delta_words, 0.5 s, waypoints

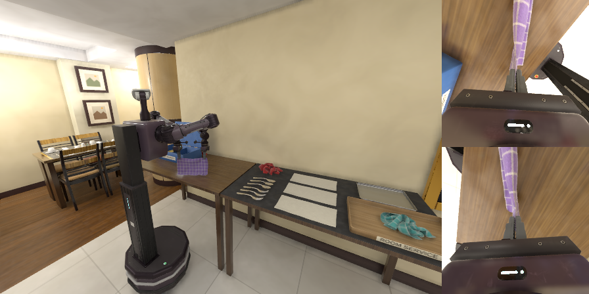R -163 497 1449, -5 100 0, 11 1 99, 2. L -400 498 1475, 5 100 -1, -11 0 -99, 2. Base. Camera 656, -1 26 96, 100 3 0

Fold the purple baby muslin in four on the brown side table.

R right 5 down 38 away 42 tipaway 0 close 2 L right 5 down 37 away 43 tipaway 0 close 2 B500500500
